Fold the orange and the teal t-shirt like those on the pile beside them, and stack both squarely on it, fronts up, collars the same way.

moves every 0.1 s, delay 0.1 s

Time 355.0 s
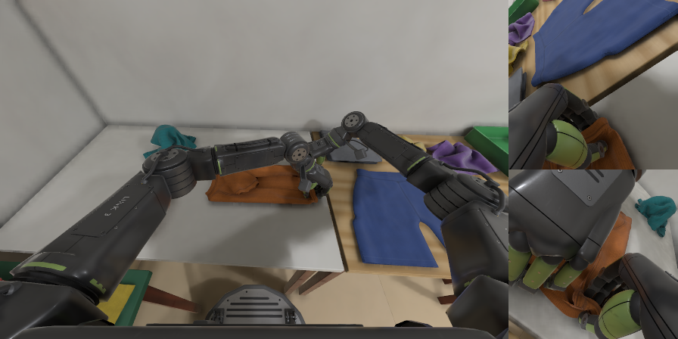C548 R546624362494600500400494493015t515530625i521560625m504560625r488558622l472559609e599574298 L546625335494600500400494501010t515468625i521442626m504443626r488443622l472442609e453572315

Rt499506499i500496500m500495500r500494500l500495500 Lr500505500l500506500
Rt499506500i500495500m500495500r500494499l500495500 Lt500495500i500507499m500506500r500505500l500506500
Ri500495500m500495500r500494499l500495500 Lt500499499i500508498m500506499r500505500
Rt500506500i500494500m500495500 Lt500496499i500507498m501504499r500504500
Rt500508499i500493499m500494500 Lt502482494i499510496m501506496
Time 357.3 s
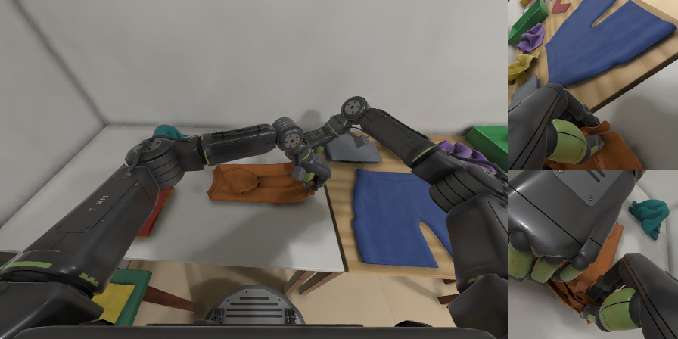C548 R542612361498600500400498495001t516537626i522552626m504553626r488547621l472549609e599569299 L541613335498600500400498502000t515461624i521447626m503450626r488453622l472451610e446566317

R487480499500500498500 L487480499499500498500
R486480499500500497500 L486480499499500497500
R485481499500500497500e492486508 L485481499500500497500
R484482500501500497500 L485483500500500498500
R485484500501500498500 L485484500500500498500
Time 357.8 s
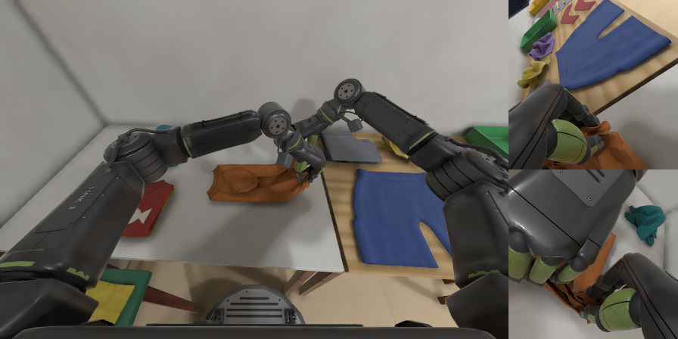C548 R535602361503600500400503495001t516537626i522552626m504553626r488547621l472549609e596563303 L535602335503600500400503503000t515461624i521447626m503450626r488453622l472451610e438563317

R485486499500500498500 L485486499500500497500
R485487499500500498500 L485487499500500497500
R486489500500500498500 L486489500500500498500
R488491500500500498500 L488491500
R493495499 L493494499500500499500
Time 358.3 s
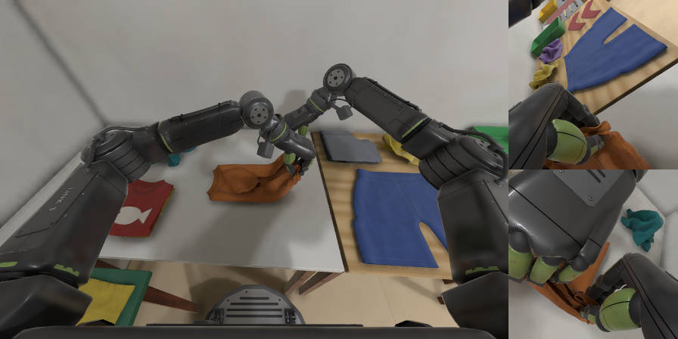C548 R528595362507600500400507495001t516537626i522552626m504553626r488547621l472549609e591558307 L527595335507600500400507503000t515461624i521447626m503450626r488453622l472451610e429562316

hold
hold
hold
hold
hold
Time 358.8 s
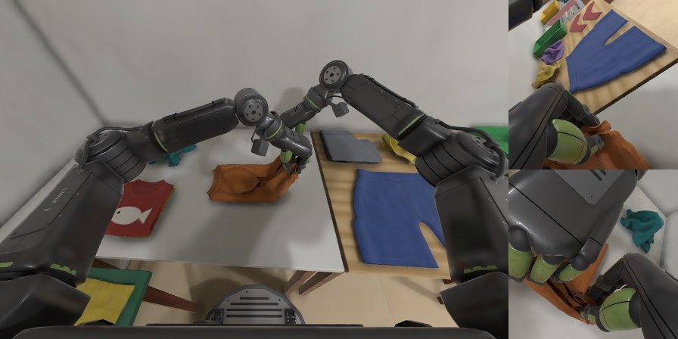C548 R526594362508600500400508495001t516537626i522552626m504553626r488547621l472549609e590557307 L526594335508600500400508503000t515461624i521447626m503450626r488453622l472451610e428562316

R492495499500500499500 L492496499500500499500
R486491499 L486492499
R482490499 L482491500500500498500
R482491499500500499500 L482491499
R481492500500500498500 L481492499500500498500e482498495
